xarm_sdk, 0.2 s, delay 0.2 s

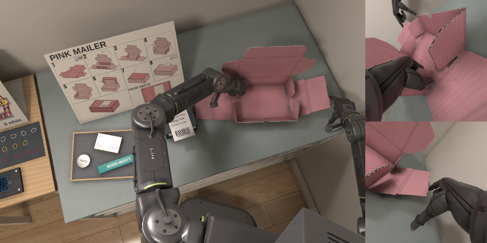R 598 -243 870, 16 2 -99, 98 15 16, 60, tips 13 -10 103, 12 89 104, 5 37 62, -8 34 56, -18 33 50. L 598 102 817, 23 3 -97, -23 97 -2, 0, tips 18 -38 103, 18 -47 106, 4 -43 104, -10 -39 101, -22 -39 91. Base. Camera 110 186 1888, 29 7 -95, 26 -97 0
right.set_servo_cartesian([597.5, -243.1, 870.1, 170.9, 0.0, 98.5])
right.set_gripper_position(638)
right.move_thumb(12.5, -10.2, 103.2)
right.move_index(12.4, 89.3, 103.6)
right.move_middle(5.2, 36.5, 62.4)
right.move_ring(-8.2, 34.1, 55.6)
right.move_little(-17.9, 33.0, 50.2)
left.set_servo_cartesian([597.9, 101.9, 816.7, -178.8, 13.3, -166.6])
left.set_gripper_position(0)
left.move_thumb(17.9, -38.2, 102.8)
left.move_index(17.6, -47.0, 105.8)
left.move_middle(4.0, -42.9, 104.0)
left.move_ring(-10.2, -38.5, 101.0)
left.move_little(-21.7, -39.4, 90.9)
base.move(0.0, 0.0, 0.0)

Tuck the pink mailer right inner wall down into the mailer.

right.set_servo_cartesian([579.9, -207.8, 878.8, 156.2, -1.6, 97.1])
right.set_gripper_position(634)
right.move_thumb(13.1, -10.1, 103.5)
right.move_index(13.0, 88.5, 104.3)
right.move_middle(5.2, 36.5, 62.5)
right.move_little(-18.0, 32.5, 50.0)
left.set_servo_cartesian([597.7, 105.6, 797.9, -179.9, 12.9, -166.7])
left.set_gripper_position(3)
left.move_thumb(18.5, -69.3, 82.3)
left.move_index(15.7, -23.4, 93.5)
left.move_middle(4.1, -34.6, 99.7)
left.move_ring(-9.7, -36.5, 99.7)
left.move_little(-22.7, -40.2, 91.6)
base.move(0.0, -0.1, 0.0)
